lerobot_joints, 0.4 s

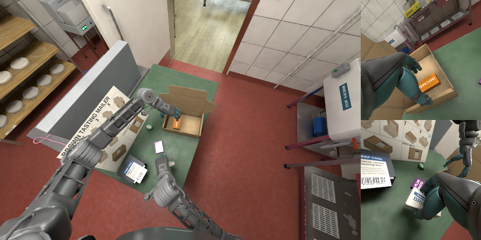R joints -18 2 -59 118 -34 -74 32, 246 106 958, 1 1 -100, 93 38 2, 40, tips 16 18 124, 21 74 125, 4 71 125, -13 68 122. L joints 41 28 -49 79 80 -73 -65, 531 96 979, 1 -1 -100, 8 100 -1, 80, tips 15 1 125, 21 -94 126, 4 -94 125, -13 -95 121. Torso joints 522. Base. Head 5 66. Camera 219 5 1663, 41 3 -91, 8 -100 0
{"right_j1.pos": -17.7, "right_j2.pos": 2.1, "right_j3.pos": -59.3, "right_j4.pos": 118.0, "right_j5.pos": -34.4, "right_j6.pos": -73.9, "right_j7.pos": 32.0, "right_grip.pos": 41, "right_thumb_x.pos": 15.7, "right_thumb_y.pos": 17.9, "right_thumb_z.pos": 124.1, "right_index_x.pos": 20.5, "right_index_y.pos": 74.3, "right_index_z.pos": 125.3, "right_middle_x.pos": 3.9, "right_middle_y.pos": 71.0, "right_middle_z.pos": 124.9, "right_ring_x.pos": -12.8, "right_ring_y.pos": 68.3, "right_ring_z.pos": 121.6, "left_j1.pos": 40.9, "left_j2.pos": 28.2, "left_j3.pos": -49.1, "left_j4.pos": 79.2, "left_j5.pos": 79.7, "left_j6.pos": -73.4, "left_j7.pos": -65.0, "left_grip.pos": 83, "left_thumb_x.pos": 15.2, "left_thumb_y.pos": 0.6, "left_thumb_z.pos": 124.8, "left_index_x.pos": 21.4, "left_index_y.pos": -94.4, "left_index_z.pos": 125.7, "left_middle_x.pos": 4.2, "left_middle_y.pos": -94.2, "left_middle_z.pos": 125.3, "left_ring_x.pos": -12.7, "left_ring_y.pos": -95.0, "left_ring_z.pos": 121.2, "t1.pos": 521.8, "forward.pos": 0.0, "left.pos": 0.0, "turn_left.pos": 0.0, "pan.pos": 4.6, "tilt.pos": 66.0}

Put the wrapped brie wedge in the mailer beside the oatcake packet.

{"right_j1.pos": 1.6, "right_j2.pos": 12.5, "right_j3.pos": -53.0, "right_j4.pos": 121.6, "right_j5.pos": -0.1, "right_j6.pos": -75.9, "right_j7.pos": 13.8, "right_grip.pos": 26, "right_thumb_x.pos": 16.2, "right_thumb_y.pos": 29.5, "right_thumb_z.pos": 122.2, "right_index_x.pos": 20.3, "right_index_y.pos": 66.6, "right_index_z.pos": 124.2, "right_middle_x.pos": 4.1, "right_middle_y.pos": 66.7, "right_middle_z.pos": 123.8, "right_ring_x.pos": -12.8, "right_ring_y.pos": 67.8, "right_ring_z.pos": 121.5, "left_j1.pos": 36.3, "left_j2.pos": 37.7, "left_j3.pos": -46.4, "left_j4.pos": 85.7, "left_j5.pos": 82.9, "left_j6.pos": -71.0, "left_j7.pos": -63.8, "left_grip.pos": 84, "left_thumb_x.pos": 15.3, "left_thumb_y.pos": 1.1, "left_thumb_z.pos": 124.7, "left_index_x.pos": 21.4, "left_index_y.pos": -94.7, "left_index_z.pos": 125.7, "left_middle_x.pos": 4.3, "left_middle_y.pos": -94.6, "left_middle_z.pos": 125.3, "left_ring_x.pos": -12.7, "left_ring_y.pos": -95.3, "left_ring_z.pos": 121.1, "t1.pos": 522.5, "forward.pos": 0.0, "left.pos": 0.1, "turn_left.pos": 0.0, "pan.pos": 4.6, "tilt.pos": 66.0}
